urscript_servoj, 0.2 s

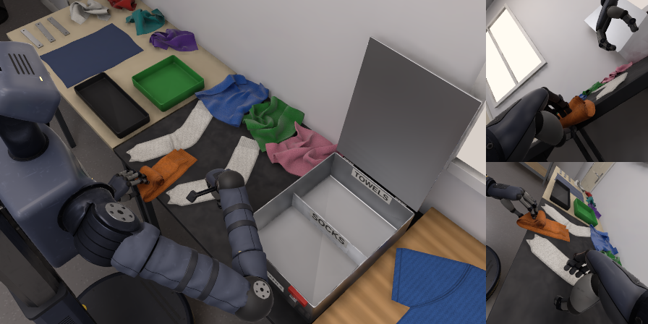R joints 43 52 -66 117 66 -53 -11, 422 -112 904, 0 0 -100, 36 93 0, 53, tips 15 13 124, 21 81 125, 4 81 125, -12 81 122, -27 82 109. L joints -3 40 -83 101 -94 -85 119, 307 139 806, 82 -2 -57, -57 2 -82, 22, tips 15 -30 124, 21 -66 125, 4 -67 125, -12 -66 122, -28 -67 109. Torso joints 763. Base. Camera -26 -738 2062, 41 46 -79, 73 -68 -1
servoj([0.7580, 0.9039, -1.1476, 2.0499, 1.1532, -0.9291, -0.2002]) # right
rq_move(115) # right
set_thumb([0.015, 0.013, 0.124]) # right
set_index([0.021, 0.081, 0.125]) # right
set_middle([0.004, 0.081, 0.125]) # right
set_ring([-0.012, 0.081, 0.122]) # right
set_little([-0.027, 0.082, 0.109]) # right
servoj([-0.0478, 0.6930, -1.4531, 1.7674, -1.6364, -1.4790, 2.0717]) # left
rq_move(196) # left
set_thumb([0.015, -0.030, 0.124]) # left
set_index([0.021, -0.066, 0.125]) # left
set_middle([0.004, -0.067, 0.125]) # left
set_ring([-0.012, -0.066, 0.122]) # left
set_little([-0.028, -0.067, 0.109]) # left
set_torso([0.763])
set_base([0.000, 0.000, 0.0000])

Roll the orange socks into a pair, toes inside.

rq_move(116) # right
set_middle([0.004, 0.080, 0.125]) # right
set_ring([-0.012, 0.081, 0.121]) # right
servoj([-0.0473, 0.6885, -1.4487, 1.7634, -1.6393, -1.4863, 2.0723]) # left
rq_move(255) # left
set_thumb([0.016, -0.043, 0.120]) # left
set_index([0.020, -0.059, 0.123]) # left
set_middle([0.004, -0.064, 0.124]) # left
set_ring([-0.012, -0.063, 0.121]) # left
set_little([-0.027, -0.064, 0.109]) # left
set_base([0.000, 0.000, -0.0001])
